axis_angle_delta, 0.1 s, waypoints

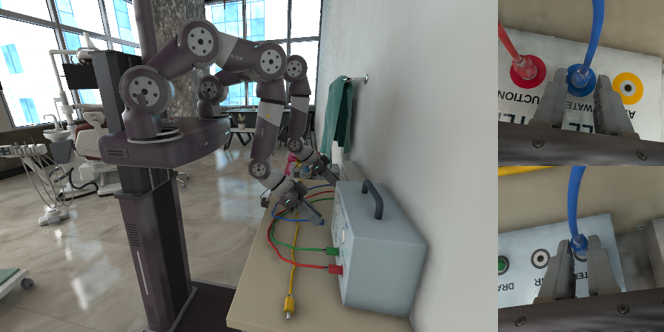R 464 -63 63, 74 0 -67, 0 100 0, 18. L 546 223 66, 74 0 -67, 0 100 -1, 31. Base. Camera 427 -664 428, -25 91 -33, 97 25 -3

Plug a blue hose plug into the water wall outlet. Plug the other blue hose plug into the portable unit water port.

right position: 0.1 0.0 0.0; rotation: 0.12 0.06 -0.99 0.4; gripper: 0.0
left position: -1.4 -0.6 2.5; rotation: -0.54 -0.69 -0.48 0.1; gripper: 3.8
base: 0.1 0.0 0.0
